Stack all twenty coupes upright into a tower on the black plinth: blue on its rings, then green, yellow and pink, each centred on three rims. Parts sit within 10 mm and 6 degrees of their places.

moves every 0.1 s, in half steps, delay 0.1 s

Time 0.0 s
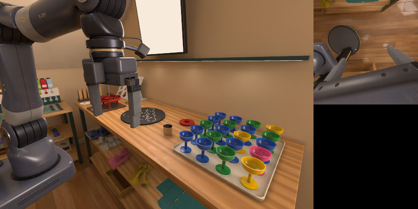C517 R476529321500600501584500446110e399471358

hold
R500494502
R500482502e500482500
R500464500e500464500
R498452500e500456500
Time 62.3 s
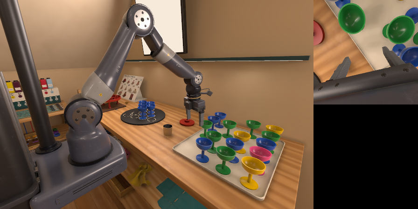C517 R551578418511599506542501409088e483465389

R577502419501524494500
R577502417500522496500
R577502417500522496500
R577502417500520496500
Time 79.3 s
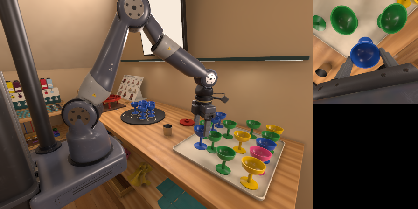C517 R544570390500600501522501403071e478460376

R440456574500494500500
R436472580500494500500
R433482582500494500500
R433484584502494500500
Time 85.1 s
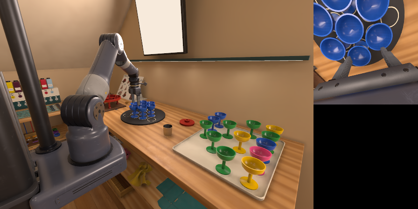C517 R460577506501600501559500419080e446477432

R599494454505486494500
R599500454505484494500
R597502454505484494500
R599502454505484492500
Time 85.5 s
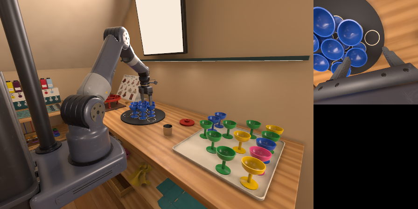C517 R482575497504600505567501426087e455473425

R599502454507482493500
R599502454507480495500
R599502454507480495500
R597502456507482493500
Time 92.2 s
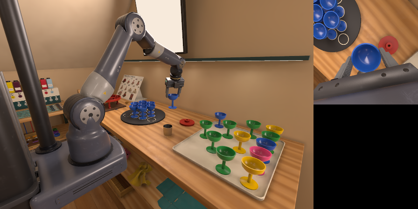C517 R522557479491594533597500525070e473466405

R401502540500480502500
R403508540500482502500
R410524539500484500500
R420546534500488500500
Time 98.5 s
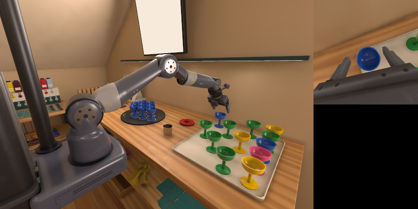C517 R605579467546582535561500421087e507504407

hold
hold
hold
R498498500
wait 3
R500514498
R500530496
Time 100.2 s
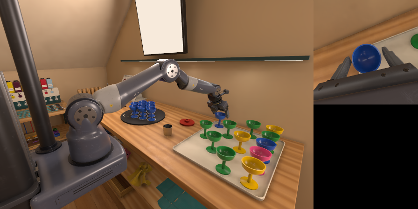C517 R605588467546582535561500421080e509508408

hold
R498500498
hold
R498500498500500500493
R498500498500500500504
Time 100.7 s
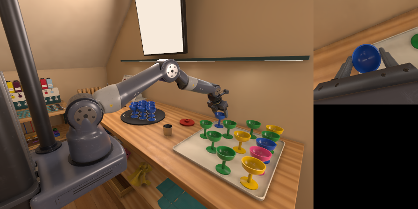C517 R605588467546582535561500421070e509508408

hold
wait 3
R500478498
R502452498500502502500
R500420498
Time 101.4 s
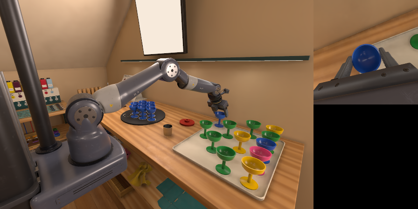C517 R605585467546582535561500421070e509508408

R498402500500500500500
R491392505
R479398512
R457418530500496500500
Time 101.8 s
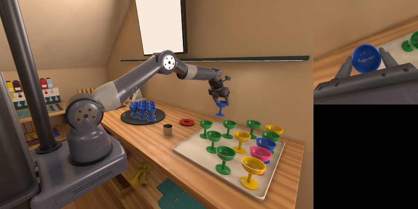C517 R603562468545582535560500420070e504497406

R433442545500494500500
R420470556500494500500
R413488562500494500500
R411498563500492500500
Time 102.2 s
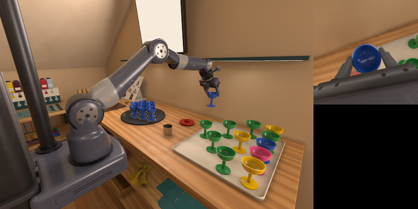C517 R590554478544582536564500423070e497489409

R411498561500490500500
R411496561500490500500
R411496563500490500500
R411498563500490502500
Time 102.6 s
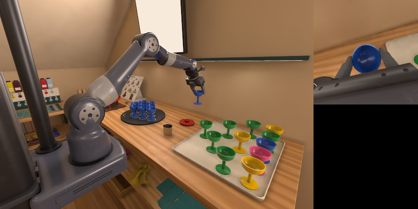C517 R568554494541582539569500428070e485481415

R413498562500490502500
R413498562500488500500
R411496561500488500500
R411496561500488500500
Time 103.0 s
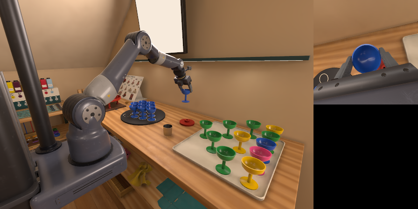C517 R551554507538582542574500433070e479479419

R413496562502488500500
R413496562502488500500
R411496561500490500500
R411498561500490500500
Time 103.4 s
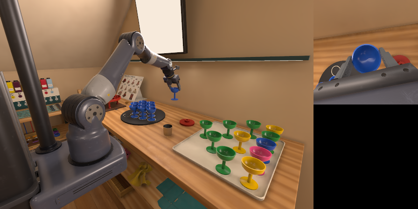C517 R532553521534582546580500440070e471479424

R413496562500488500500
R414496560502488500500
R414496560502490502500
R413496562500492500500
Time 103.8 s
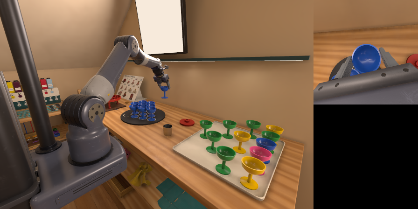C517 R513553535531582548584500446070e463481430

R413496562500492500500
R414502560502492500500
R418510556502492500500
R431538547
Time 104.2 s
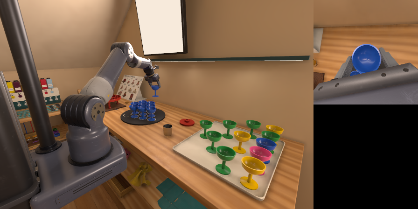C517 R494554549528582550587500452070e456487438

R448566535500498500500
R472588521
R489594507502498500500
R498578498
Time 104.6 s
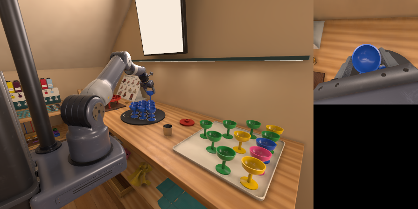C517 R485570556527582550588500453070e451498446

R500554496
R500526496
R500508496
hold
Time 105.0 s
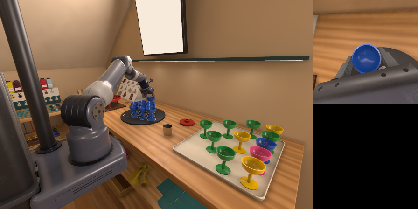C517 R484580556526582551589500453070e452503448

hold
hold
hold
R500496496
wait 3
R501508492
R501518488
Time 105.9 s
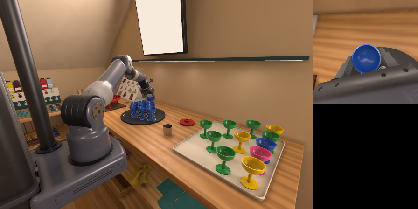C517 R484581555526582551588500453070e452502448

R501520490
R501518492
R501514494
R500508496500500500514
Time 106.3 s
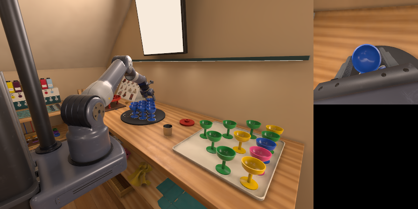C517 R485585554526582551588500453070e452503448

hold
R498498498
hold
hold
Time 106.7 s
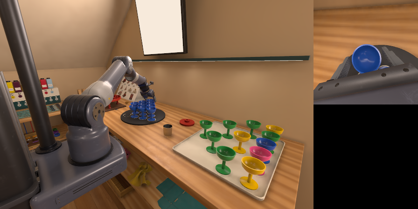C517 R485586554526582551588500453084e452503448

hold
R503474494
R507452489
R526444464500502500500
R544452438498506500503
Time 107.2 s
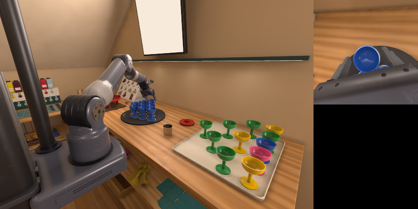C517 R486580552527582551588500453084e453497445

R558466421498508500500
R565484416498508502500
R567496412498510502500
R567500412496512502500
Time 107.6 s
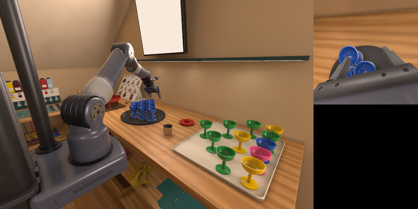C517 R497574538529583548586500449087e457487437

R565502412496512502500
R565502414498514502500
R567500412498514502500
R567500412496514502500
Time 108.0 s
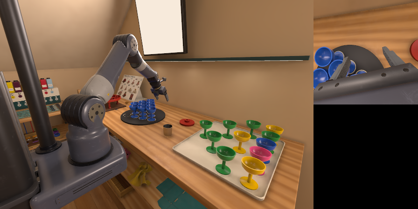C517 R512575519532584544581500441087e463479429

R567502410496516504500
R567502412496516504500
R565502412496516502500
R567500410496516502500
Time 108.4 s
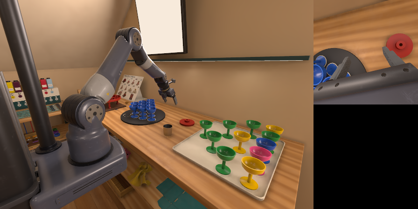C517 R527575501534586538574500433087e469475420

R567500410498516504500
R567500412498516504500
R565502412496518504500
R565502412496518504500
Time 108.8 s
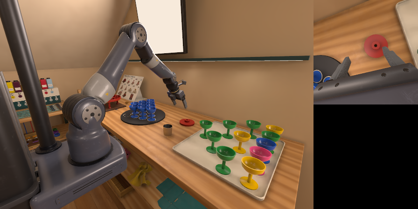C517 R542576481537587532565500424087e475472412

R565502412498518504500
R565502414498518504500
R565502414496518504500
R567500412498516504500
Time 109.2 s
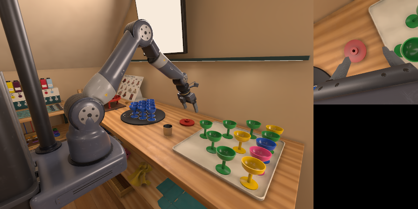C517 R556577463538589525554500416087e482472405

R565500412498516504500
R567500412498518502500
R565502412498518502500
R565502414498516504500
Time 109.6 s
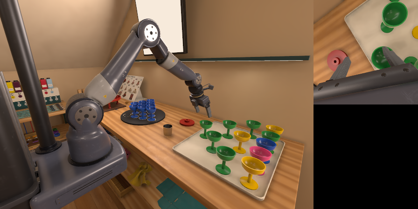C517 R571577444538591518543500410087e489474398

R565502414498516504500
R565500414498514504500
R563500412498514504500
R565500414498514502500
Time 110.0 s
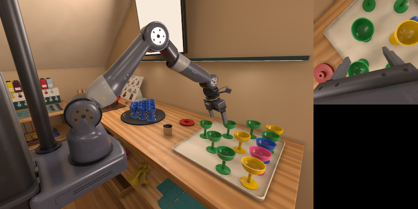C517 R585578425537592513532500405087e497478391

R565502416500514502500
R565502414500514502500
R563500412498512502500
R563500414498510502500
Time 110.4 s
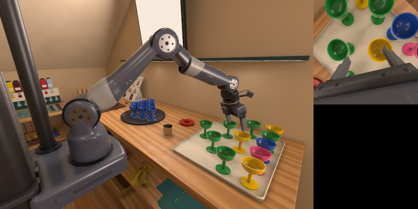C517 R600579407535593508522500403087e505485384

R563500416500510502500
R560502420500510502500
R549500435
R535500453500504500500
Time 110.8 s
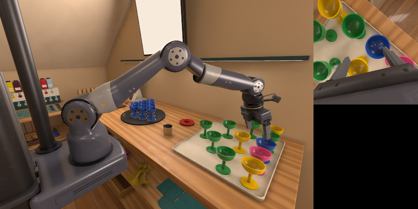C517 R614579388534594505515500401087e514497376

R517498476
hold
hold
hold
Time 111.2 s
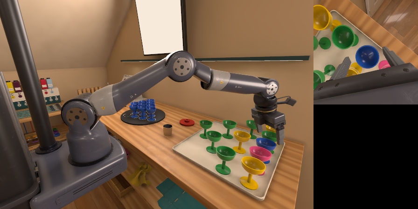C517 R619579382534594505513500401087e517502373

hold
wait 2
R496498502
hold
hold
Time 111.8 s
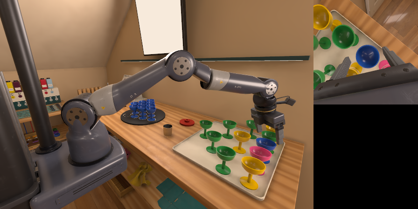C517 R619579382534594505513500401087e517502373

hold
R496514500
R494532497
R494538497
R496532498500500500497
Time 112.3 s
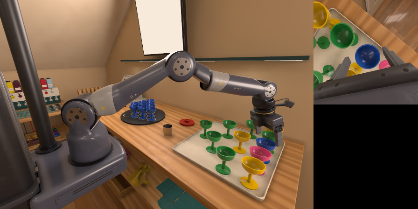C517 R618583382534594505513500401087e517503373

R496520500
R496508500
R498500500
hold
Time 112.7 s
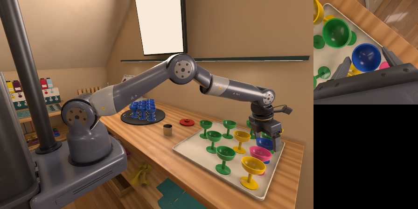C517 R618588382534594504513500401084e518505373

R498500500500500498481
hold
hold
hold
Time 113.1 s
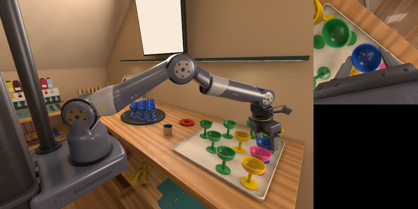C517 R618589382534594505513500401071e518504373

hold
R498498500500500500493
R498498500500500500504
hold
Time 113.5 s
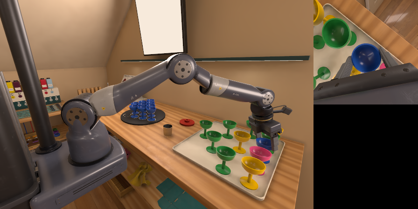C517 R618589382534594505513500401070e518504373

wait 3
R496474498
R496446498
R496416498
R494400501
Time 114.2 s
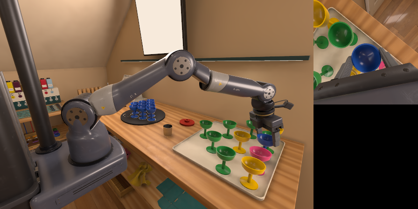C517 R618579382534594505513500401070e516500373

R487392509
R474396517
R455412530
R437428544
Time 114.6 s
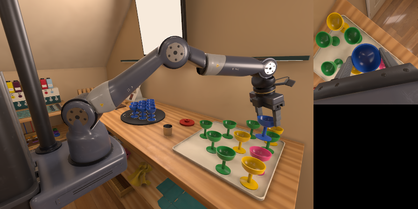C517 R613557386534594505513500401070e509488374

R424452555
R415474562500500502500
R411488563
R411494565
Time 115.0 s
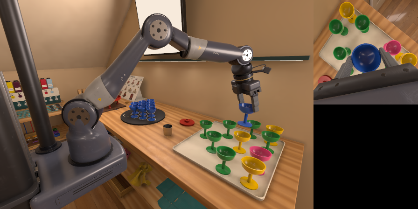C517 R598551397534594504513500401070e499476378

R413496564500498500500
R413496564
R411496563
R411496563500498502500
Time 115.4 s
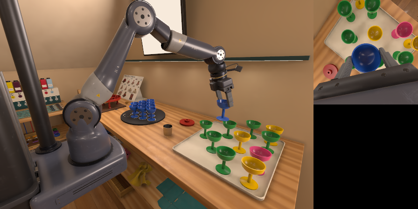C517 R579550411534594504514499401070e485465382

R413496564
R415496564
R413496566500498500500
R413496564
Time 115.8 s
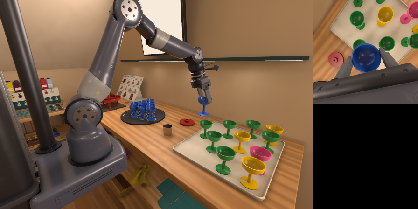C517 R560549426534594504515499401070e473459386

R413496564
R413496564502498502500
R413496562
R413496562
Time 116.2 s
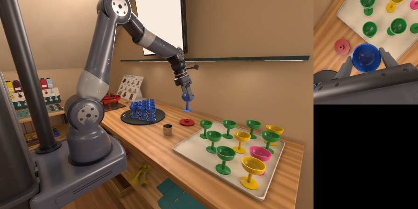C517 R541549440534594505516499401070e463456389

R413498564500498500500
R413496566
R415496564
R415496562502498500500
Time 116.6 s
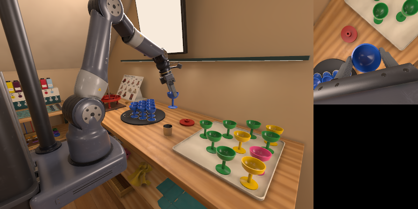C517 R522548454534594505517499401070e455454392

R415496564
R413496562
R413498564500498502500
R415498564
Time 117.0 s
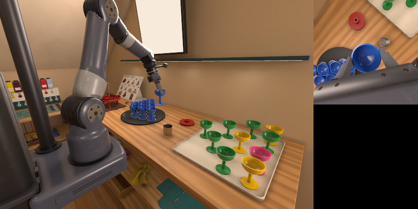C517 R503547469534594505518499402070e450454396

R415496564
R415496564502498500500
R415496562
R415496562
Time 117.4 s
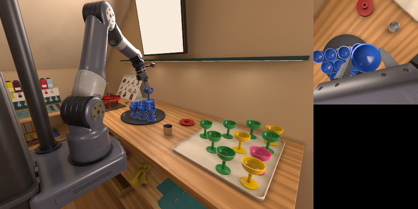C517 R484547483534594506519499402070e445456403

R415496562500498502500
R415496562
R413496564502498500500
R413496564
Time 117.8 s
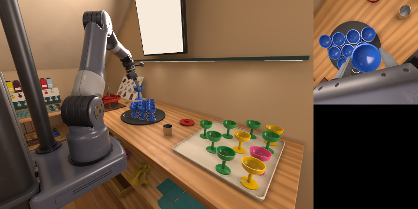C517 R465546497533594506520499402070e439461413

R417500562
R417506562
R420522558500498500500
R426544553
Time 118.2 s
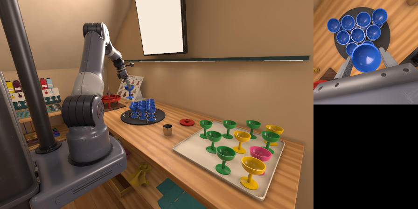C517 R446547512534594506520499402070e432468424

R446570541
R463588526
R481598512
R494598503
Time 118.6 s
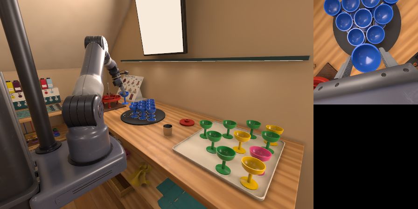C517 R435564520534594506521499402070e426480435

R500582500
R500558498
R500528496
R500506496
